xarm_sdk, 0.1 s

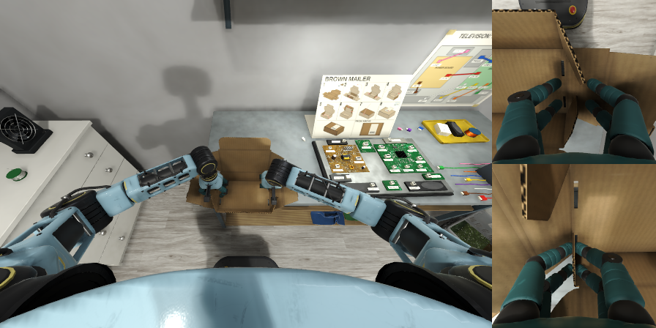R 446 -101 43, 34 -1 -94, 3 100 0, 0, tips 19 -6 130, 19 6 131, -19 7 130, -19 -6 130. L 409 126 40, 0 0 -100, 3 100 0, 35, tips 18 26 131, 19 -26 131, -19 -26 131, -19 26 131. Base. Head 0 56. Camera 124 0 668, 56 0 -83, 0 -100 0
right.set_servo_cartesian([446.1, -100.6, 43.0, -179.9, 19.9, 178.5])
right.set_gripper_position(0)
right.move_thumb(18.6, -6.4, 130.2)
right.move_index(18.6, 6.1, 130.7)
right.move_middle(-18.6, 6.7, 130.1)
right.move_ring(-18.6, -5.9, 130.1)
left.set_servo_cartesian([409.2, 126.5, 40.4, -179.9, 0.1, 178.5])
left.set_gripper_position(270)
left.move_thumb(18.3, 26.1, 131.1)
left.move_index(18.6, -25.5, 130.8)
left.move_middle(-18.6, -26.2, 131.2)
left.move_ring(-18.6, 26.0, 131.2)
base.move(0.0, 0.0, 0.0)
head.move(-0.1, 56.1)

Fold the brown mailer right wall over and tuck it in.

right.set_servo_cartesian([446.1, -101.2, 43.2, -179.9, 20.0, 178.5])
right.move_thumb(18.6, 13.7, 119.1)
right.move_index(18.6, -26.8, 106.7)
right.move_middle(-18.6, -21.6, 111.5)
right.move_ring(-18.6, 24.9, 108.2)
left.set_servo_cartesian([409.2, 126.4, 40.4, -179.9, 0.1, 178.5])
left.set_gripper_position(273)
left.move_thumb(18.3, 26.2, 131.1)
left.move_index(18.6, -25.9, 130.8)
left.move_middle(-18.6, -26.5, 131.2)
base.move(-0.1, 0.1, 0.0)
head.move(-0.3, 56.1)
